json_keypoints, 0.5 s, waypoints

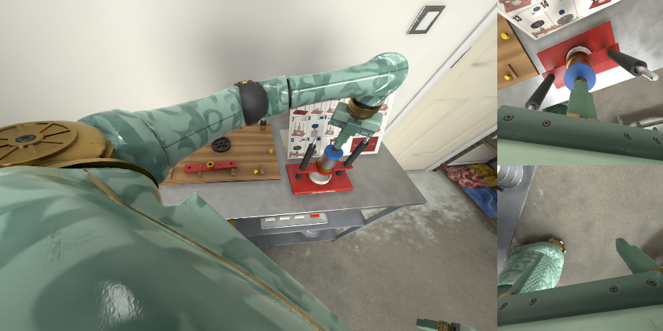R 350 -449 754, 0 0 -100, 0 -100 0, 110. L 566 57 1007, 2 -1 -100, 17 -99 1, 0. Base. Head 40 55. Camera 109 46 1392, 45 37 -81, 64 -77 0
{"right": {"points": [350.2, -449.1, 873.8, 349.8, -383.9, 753.9, 349.9, -513.9, 753.7]}, "left": {"points": [564.4, 57.6, 1127.2, 568.0, 47.1, 1007.3, 564.6, 66.8, 1007.1]}, "base": [0.0, 0.0, 0.000], "head": [0.695, 0.954]}

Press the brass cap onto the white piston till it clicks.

{"right": {"points": [351.0, -448.5, 873.5, 350.9, -383.3, 753.5, 350.9, -513.3, 753.4]}, "left": {"points": [567.7, 58.2, 1107.2, 568.5, 47.8, 987.2, 565.0, 67.9, 987.2]}, "base": [0.1, -0.2, 0.000], "head": [0.687, 0.954]}
